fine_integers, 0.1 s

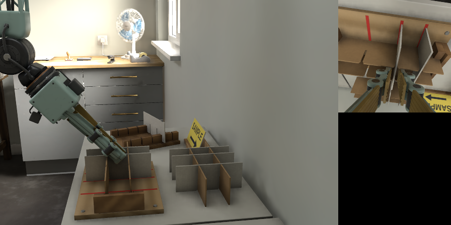R 737 128 90, 66 0 -75, 0 100 0, 16. Base. Camera 757 -773 433, 13 96 -26, 99 -13 -1
73717,12801,8981,23,24193,-10,1601,0,0,0

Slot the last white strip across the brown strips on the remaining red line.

73717,12801,10081,25,24198,-10,1600,10,10,0
